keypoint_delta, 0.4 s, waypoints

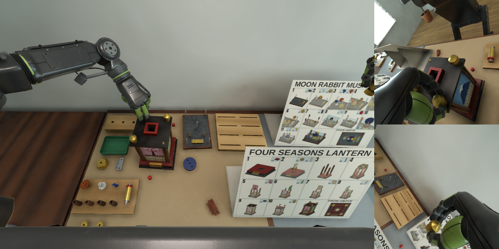R 395 226 258, 0 100 0, -40 0 92, 18, tips 14 28 125, 24 61 125, 6 61 126, -10 43 56, -22 42 51. L -176 466 370, 1 100 2, -71 0 70, 18, tips 16 -30 124, 24 -62 125, 6 -63 125, -10 -43 56, -22 -42 51. Base. Head 0 55. Camera 680, 0 82 57, 100 0 0

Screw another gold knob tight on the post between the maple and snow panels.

R501500500493499514505499486t501508498i499496499m500497499r500500500l501499501 L502499501527501494470501501t499490497i499505499m500505498r500500500l500500500 B500500500 E499499
